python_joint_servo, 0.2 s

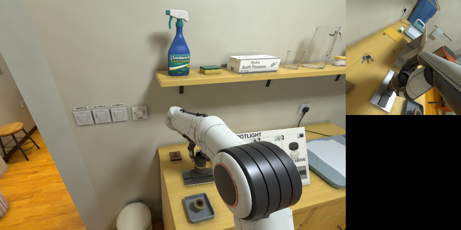R joints -28 26 85 -65 90 81, 654 161 1024, 1 0 -100, 38 -92 0, 51, tips 23 30 177, 34 102 178, 9 104 178, -15 61 79, -31 59 72. Torso joints 505. Base. Camera 32 177 1599, 86 18 -48, 20 -98 0
arm.servo_j([-0.485, 0.447, 1.491, -1.134, 1.575, 1.413])
arm.gripper.move(0.051)
arm.move_thumb(0.023, 0.030, 0.177)
arm.move_index(0.034, 0.102, 0.178)
arm.move_middle(0.009, 0.104, 0.178)
arm.move_ring(-0.015, 0.061, 0.079)
arm.move_little(-0.031, 0.059, 0.072)
torso.move(0.505)
base.move(0.000, 0.000, 0.000)

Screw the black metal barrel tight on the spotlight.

arm.servo_j([-0.480, 0.576, 1.296, -1.194, 1.888, 1.466])
arm.gripper.move(0.037)
arm.move_thumb(0.021, 0.045, 0.174)
arm.move_index(0.033, 0.096, 0.177)
arm.move_middle(0.009, 0.096, 0.176)
